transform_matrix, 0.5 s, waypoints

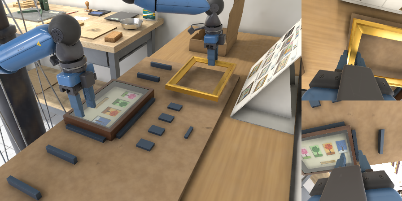R 435 -127 103, 8 0 -100, 0 -100 0, 41. L 653 424 69, 9 3 -100, 0 -100 -3, 27. Base. Camera 885 -563 515, -40 74 -55, 88 47 -2
right matrix: 0.997 0.004 0.080 0.435 0.004 -1.000 -0.002 -0.127 0.080 0.003 -0.997 0.103; gripper: 0.041
left matrix: 0.996 0.001 0.093 0.653 -0.002 -0.999 0.034 0.424 0.093 -0.034 -0.995 0.069; gripper: 0.027
base: 0.000 0.000 0.000

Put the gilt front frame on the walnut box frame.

right matrix: 0.997 0.004 0.081 0.435 0.004 -1.000 -0.002 -0.127 0.081 0.002 -0.997 0.103
left matrix: 0.995 0.003 0.102 0.534 0.002 -1.000 0.010 0.265 0.102 -0.010 -0.995 0.081; gripper: 0.009
